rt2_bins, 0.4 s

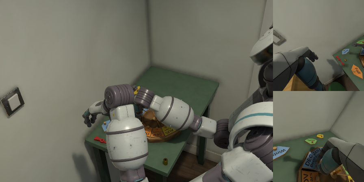R 729 -163 69, 11 3 -99, 46 -89 2, 0, tips 21 42 153, 24 71 155, 9 56 78. L 673 188 315, 0 0 -100, -100 0 0, 119, tips 21 14 152, 30 -130 154, 6 -130 154. Base. Camera 45 871 1205, 43 -66 -62, -86 -50 -8

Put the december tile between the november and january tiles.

0 129 126 123 133 130 130 255 129 128 128 128 128 128 128 128 128 128 128 128 128 128 128 0 128 128 128 128 128 128 128 128 128 128 128 128
